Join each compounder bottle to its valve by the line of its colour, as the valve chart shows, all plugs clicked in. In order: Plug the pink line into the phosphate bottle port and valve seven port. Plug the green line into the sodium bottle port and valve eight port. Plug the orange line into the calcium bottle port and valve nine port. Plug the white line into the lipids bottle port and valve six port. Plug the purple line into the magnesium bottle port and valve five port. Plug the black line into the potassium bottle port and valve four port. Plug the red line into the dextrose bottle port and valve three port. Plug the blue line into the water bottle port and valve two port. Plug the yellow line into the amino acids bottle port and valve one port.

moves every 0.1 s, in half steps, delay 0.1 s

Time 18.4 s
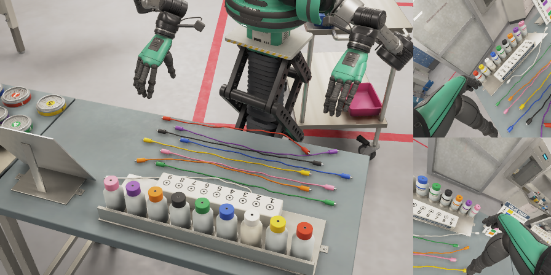C540 R459698542500600499443499418096t515488623i521606624m504606625r487607622l472604602e443675639 L579697517500600500557500582096t515512623i521394624m504394625r487393622l472396602e640701582

hold
B503500504
B510500515
B519500530
B527500544
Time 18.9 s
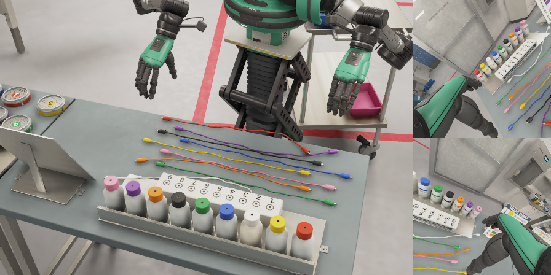C540 R463697534500600498448499414096t515488623i521606624m504606625r487607622l472604602e441675632 L584697516500600500552501585096t515512623i521394624m504394625r487393622l472396602e641701583

B533500552
B535501556
R500500498 B534501554
B530501547
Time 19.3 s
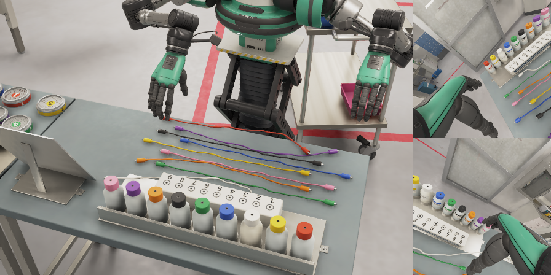C540 R474698511501600499460500408096t515488623i521606624m504606625r487607622l472604602e440675604 L597697510500600500540500592096t515512623i521394624m504394625r487393622l472396602e645701587

B522500536
B513500522
hold
hold
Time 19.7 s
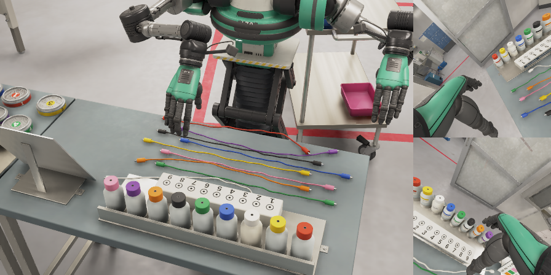C540 R482698501500600500467500406096t515488623i521606624m504606625r487607622l472604602e441675591 L604698508500600500534500594096t515512623i521394624m504394625r487393622l472396602e646701589

hold
hold
L500500498
hold
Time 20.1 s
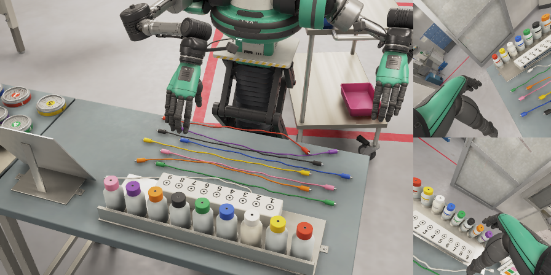C540 R482698502500600499467499406096t515488623i521606624m504606625r487607622l472604602e441675592 L604697509500600500534500594096t515512623i521394624m504394625r487393622l472396602e646701589

hold
hold
hold
E493497
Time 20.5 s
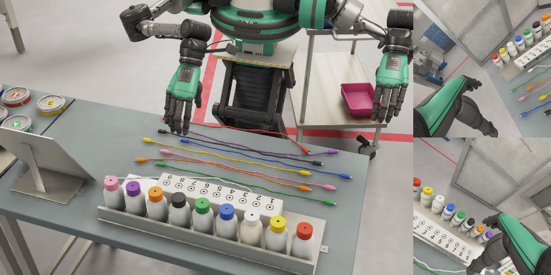C540 R482698502500600499467499406096t515488623i521606624m504606625r487607622l472604602e441675592 L604697509500600500534500594096t515512623i521394624m504394625r487393622l472396602e646701589

E472489
E444478
E424471
E426471
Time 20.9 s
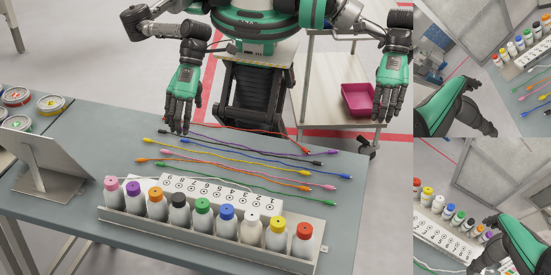C540 R482698502500600499467499406096t515488623i521606624m504606625r487607622l472604602e441675592 L604697509500600500534500594096t515512623i521394624m504394625r487393622l472396602e646701589

E449480
hold
hold
hold
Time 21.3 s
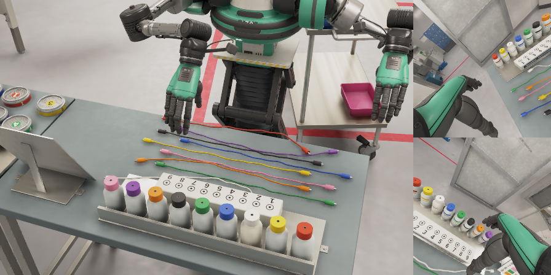C540 R482698502500600499467499406096t515488623i521606624m504606625r487607622l472604602e441675592 L604697509500600500534500594096t515512623i521394624m504394625r487393622l472396602e646701589

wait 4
Li499500500m500508500r500503501
Li497500500m500530494r500525500l501510505
Li495500500m501553474r501555484l504540505
Li495500500m502550454r502558458l507562483
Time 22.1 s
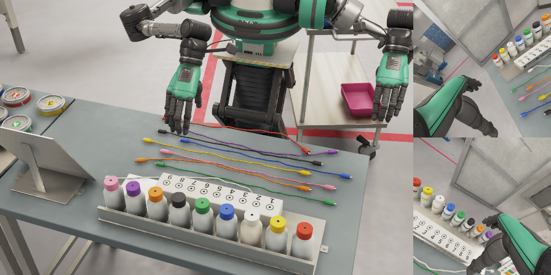C540 R482698502500600499467499406096t515488623i521606624m504606625r487607622l472604602e441675592 L604697509500600500534500594092t515512623i519394624m504416622r487410623l472402606e646701589

Lm502529458r502537446l506551456
Lm501509476r501512463l503523457
Lr501501485l500502474
Lm500500497l500500494
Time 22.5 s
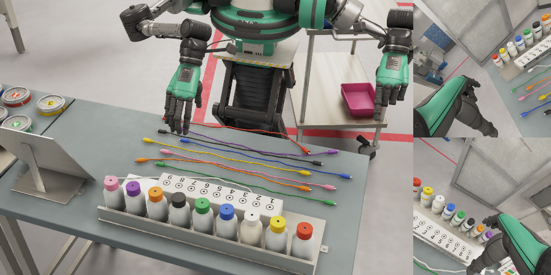C540 R482698502500600499467499406096t515488623i521606624m504606625r487607622l472604602e441675592 L604697509500600500534500594072t515512623i515395624m506456576r490460568l479462566e646701589

Lm500500499r500500498l501500498
Ri499500500m500495500r500499500 Lr500500499l501500498
Ri497500500m500471496r500482501l500495503 Ll501500498
Ri495500500m501447477r501452490l503467506 Ll500500499
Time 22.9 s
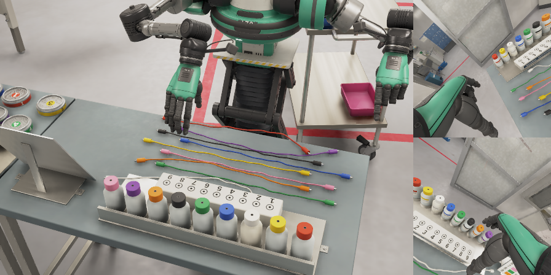C540 R482698502500600499467499406096t515488623i520606624m504596625r487602622l472603603e441675592 L604697509500600500534500594072t515512623i515395624m506456575r490460566l479462560e646701589

Rm502448460r502438461l507440489 Ll500499499
Ri497500500m502470456r502457449l507443460
Rm501490472r501483462l502471455
Rm500499489r501498481l500496471
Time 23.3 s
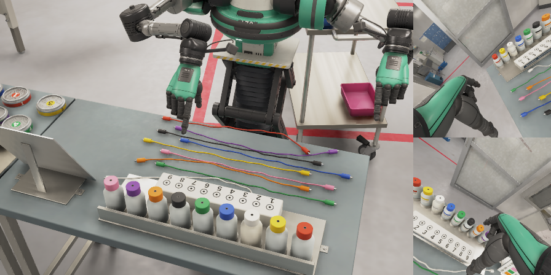C540 R482698502500600499467499406072t515488623i515605624m506544578r490540574l478537571e441675592 L604697509500600500534500594072t515512623i515395624m506456575r490460566l479461560e646701589

Rm500499497l500502489
Rr500500496
Rl501500498
hold
hold
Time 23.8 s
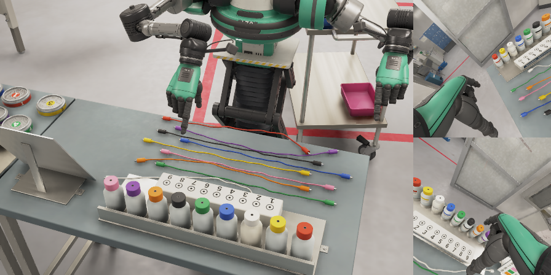C540 R482698502500600499467499406072t515488623i515605624m506544575r490540567l479539560e441675592 L604697509500600500534500594072t515512623i515395624m506456575r490460566l479461560e646701589

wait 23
L497502499
L495508498501500497500
L492516494502498495500e495502493
L487524492504498492500e492506488
L482532490503496490500e492504488
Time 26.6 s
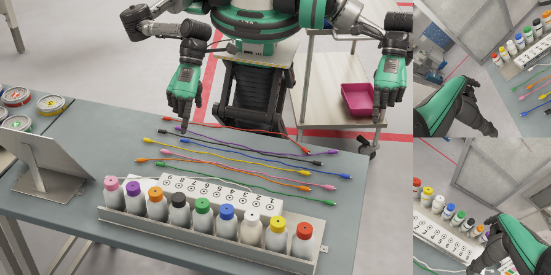C540 R482698502500600499467499406072t515488623i515605624m506544575r490540567l479539560e441675592 L603700508503600502533497594072t515512623i515395624m506456575r490460566l479461559e646701587

L477538489504496488500e493502487
L473544488504496486500e490502484
L470550487505496483500e489502481
L468554488502498480500e486502479
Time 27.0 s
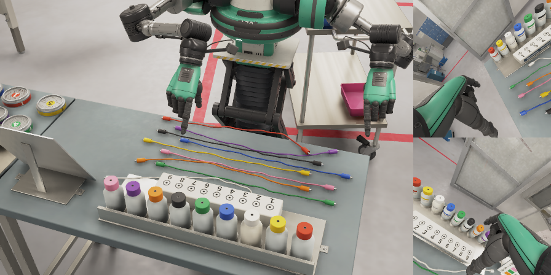C540 R482698502500600499467499406072t515488623i515605624m506544575r490540567l479539560e441675592 L598709506513599505530491595072t515512623i515395624m506456575r490460566l479461559e644701584

L466556488501498478500e486502479
L465558491500498477500
L466558493498498475500
L466558495495500474500e486500479
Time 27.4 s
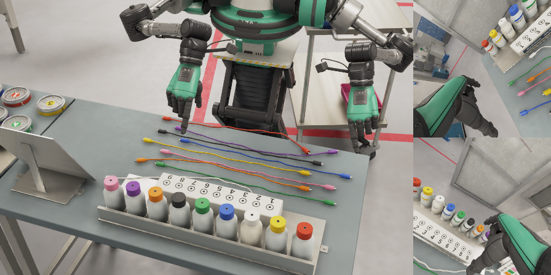C540 R482698502500600499467499406072t515488623i515605624m506544575r490540567l479539560e441675592 L591721504529596506526486596072t515512623i515395624m506456575r490460566l479461559e641702579

L465556497493502473500e488496479
L468552500490502472500e488494479
L472552504488504472500e487496481
L473548503487506475500e490494482
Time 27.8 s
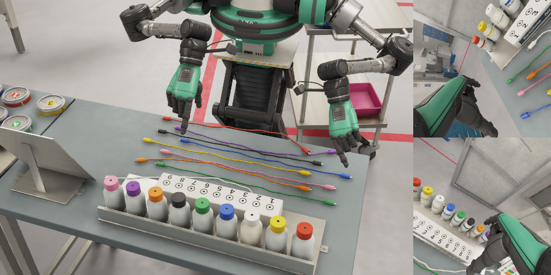C540 R482698502500600499467499406072t515488623i515605624m506544575r490540567l479539560e441675592 L585733503549587498525488596072t515512623i515395624m506456575r490460566l479461559e638701575

L476544504487506475500e490494482
L479540507486508477500e490492482
L482536508486508477500e490492484
L486532509486510479500e493492487
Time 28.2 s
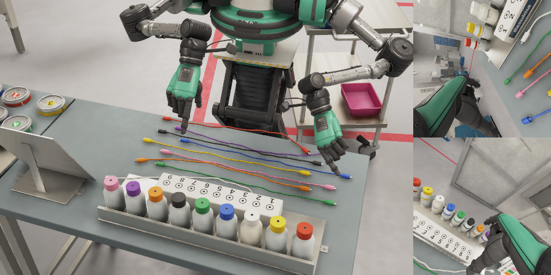C540 R482698502500600499467499406072t515488623i515605624m506544575r490540567l479539560e441675592 L582740504561578488528492596072t515512623i515395624m506456575r490460566l479461559e635700571

L487526507487510481500e493492487
L490524508488508485500e494492489
L492520507489508487500e495494491
L494516506490508491500e498494494
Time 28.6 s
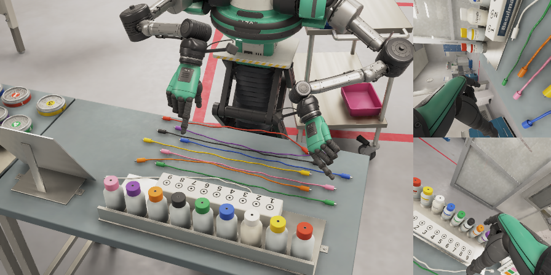C540 R482698502500600499467499406072t515488623i515605624m506544575r490540567l479539560e441674592 L580745505569569478533497594072t515512623i515395624m506456575r490460566l479461559e634698569

L496514506493506492500e498496494
L498508505494504494500e499496496
L499506503496504495500e499498498
hold
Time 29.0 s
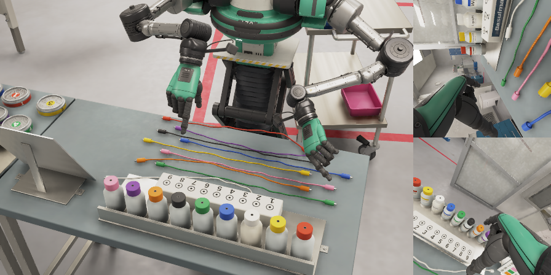C540 R482698502500600499467499406072t515488623i515605624m506544575r490540567l479539560e441675592 L579747506571564472537500593072t515512623i515395624m506456575r490460566l479461559e634698568

hold
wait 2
R503500501499500498500
R509502501500500494500
R515506501500500487500e495500504
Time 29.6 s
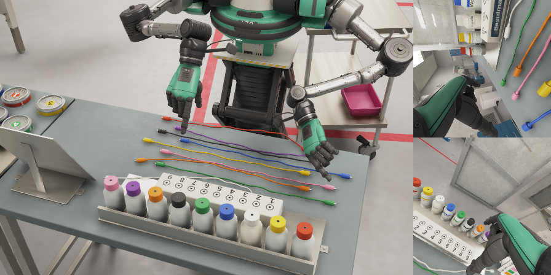C540 R482698502501600499467499406072t515488623i515605624m506544575r490540567l479539560e440675592 L579747506571564472537500593072t515512623i515395624m506456575r490460566l479461559e634698568

R526508502500500481500e493496505
R537508504499500473500e490498508
R548510509498502465500e486498509
R555510513502504457500e485502512
